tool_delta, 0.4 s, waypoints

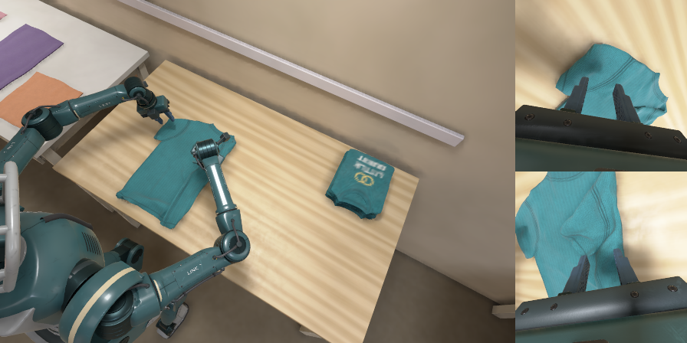R -155 955 547, -12 92 37, 86 28 -43, 40. L -342 963 737, 25 96 11, 96 -26 10, 40. Base. Camera 1844, 3 89 46, 100 -3 0

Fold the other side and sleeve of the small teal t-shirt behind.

R386394483478488502500 L529477509506510552500 B500500500
